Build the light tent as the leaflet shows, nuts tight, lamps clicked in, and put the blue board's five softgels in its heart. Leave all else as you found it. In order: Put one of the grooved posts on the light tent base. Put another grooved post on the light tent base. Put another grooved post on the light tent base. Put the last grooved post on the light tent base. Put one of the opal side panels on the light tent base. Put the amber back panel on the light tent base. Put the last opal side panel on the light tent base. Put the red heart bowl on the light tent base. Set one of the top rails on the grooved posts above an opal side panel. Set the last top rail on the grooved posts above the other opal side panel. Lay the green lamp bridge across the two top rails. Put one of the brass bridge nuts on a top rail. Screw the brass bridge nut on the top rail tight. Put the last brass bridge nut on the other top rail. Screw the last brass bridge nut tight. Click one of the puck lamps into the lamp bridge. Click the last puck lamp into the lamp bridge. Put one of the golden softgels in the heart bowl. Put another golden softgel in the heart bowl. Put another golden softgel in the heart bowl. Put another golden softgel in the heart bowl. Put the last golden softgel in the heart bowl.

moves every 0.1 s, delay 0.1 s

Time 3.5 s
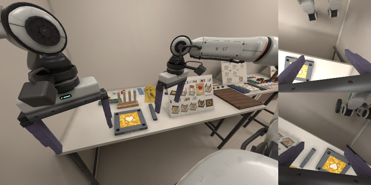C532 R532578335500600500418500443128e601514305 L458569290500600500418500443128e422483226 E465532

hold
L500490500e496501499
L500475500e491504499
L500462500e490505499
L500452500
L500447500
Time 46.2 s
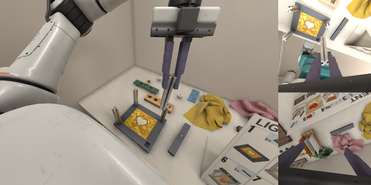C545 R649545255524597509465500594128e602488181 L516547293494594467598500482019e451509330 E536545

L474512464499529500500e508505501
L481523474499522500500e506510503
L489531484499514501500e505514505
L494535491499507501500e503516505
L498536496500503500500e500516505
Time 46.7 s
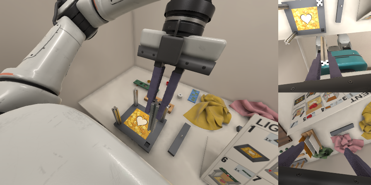C545 R649545255524597509465500594128e602488181 L506558279480594472582500443019e454515331 E536545

L499535499
L500535500
L500536500
L500535500
L500532500e498514503
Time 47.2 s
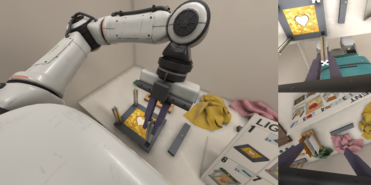C545 R649545255524597509465500594128e602488180 L505578278480594472581500442019e454525334 E536545

L500527500
L500516500
hold
hold
hold
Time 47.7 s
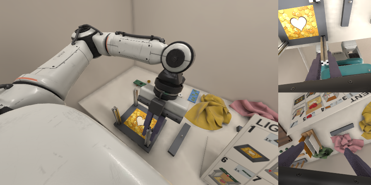C545 R649545255524597509465500594128e602488181 L505587278480594472581500442019e454528335 E536545

hold
L500503500
L500507500500501500500
L499509500
L500509500
L500511500
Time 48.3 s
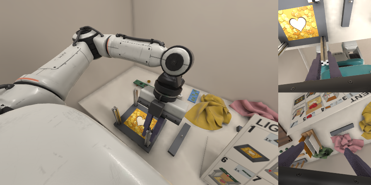C545 R649545255524597509465500594128e602488181 L505590278480594472581500441019e454530335 E536545

L500512500
L500507500
hold
hold
L500502500500500500515
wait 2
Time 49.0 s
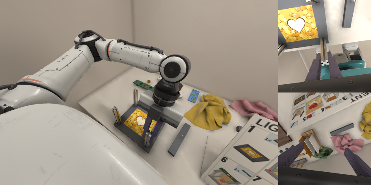C545 R649545255524597509465500594128e602488181 L505594278480594472581500441019e454532335 E536545

hold
hold
L500500500
hold
hold
L500488501
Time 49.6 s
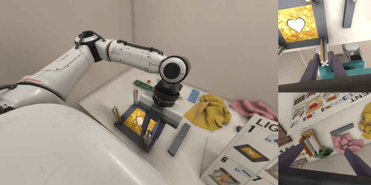C545 R649545255524597509465500594128e602488181 L505594278480594472581500441034e454532335 E536545

L500477500
L501473500e499485499
L500473500e499483498
L500468500e500481497
L500464500
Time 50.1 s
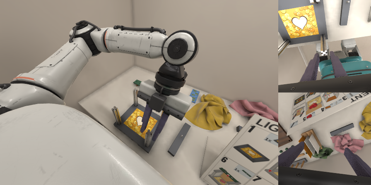C545 R649545255524597509465500594128e602488180 L505579278480594473581500441034e454524334 E536545

L500464499
L500468499
L500481500
L500494500
hold
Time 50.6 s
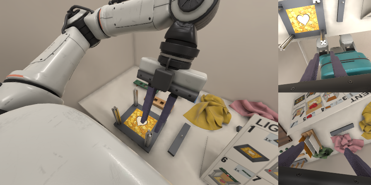C545 R649545255524597509465500594128e602488181 L505566278480594472581500441034e455518332 E536545

hold
R500498500 L500498500
R500491500e501492500 L500491500e498489500
R500483500e501483500 L500484500e498481500
R500480500e501479500 L500481500e499479500
R500483500e500482500 L500483500e499482500
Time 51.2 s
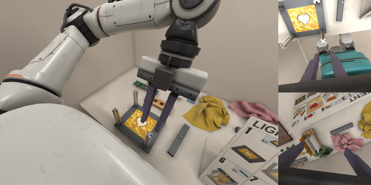C545 R649544255524597509465500594128e602487181 L505566278480594472581500441034e454516332 E536545

R500489500e500488500 L500489500e499489500
Re500496500
hold
hold
hold
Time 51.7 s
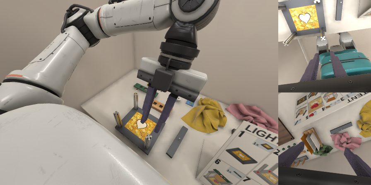C545 R649545255524597509465500594128e602488180 L505566278480594472581500441034e454518332 E536545

hold
B500500505
B499500515
B498500526
R499500501 L499500501 B498500537
B498500547
